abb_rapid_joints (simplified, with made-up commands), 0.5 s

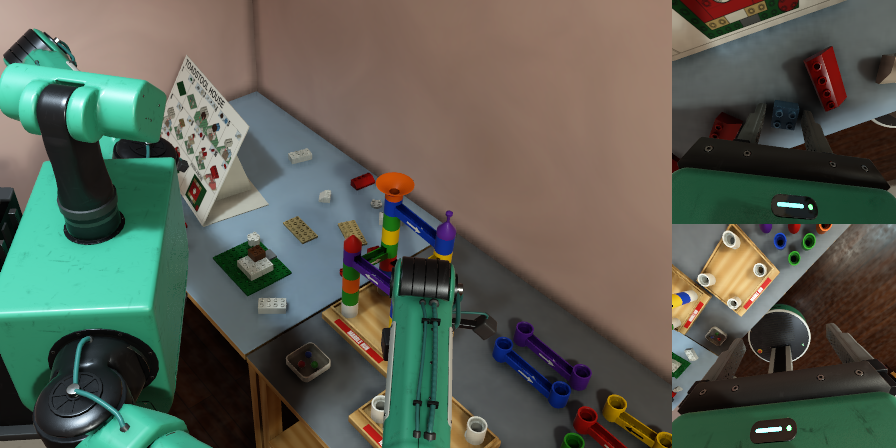R joints 96 39 -83 117 99 -98 79, 484 -129 368, 0 0 -100, 0 -100 0, 110. L joints 74 129 -135 97 98 -32 -41, -26 711 19, 0 -1 -100, -1 -100 1, 48. Torso joints 669. Base. Camera 308 -762 1234, 7 75 -65, 100 -8 2
T_ROB_R: MoveAbsJ [96.0,39.0,-82.8,116.7,99.2,-97.7,78.7], v10, fine, tool0;
T_ROB_R: g_MoveTo 110.0;
T_ROB_L: MoveAbsJ [74.2,129.2,-135.4,97.4,97.6,-31.9,-41.5], v10, fine, tool0;
T_ROB_L: g_MoveTo 48.3;
Set_torso [668.7];
Set_base [0.0,0.0,0.0];

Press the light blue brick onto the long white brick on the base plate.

T_ROB_L: MoveAbsJ [74.1,129.1,-135.7,97.7,96.9,-31.2,-40.7], v10, fine, tool0;
T_ROB_L: g_MoveTo 19.3;
Set_base [-0.1,-0.1,0.0];
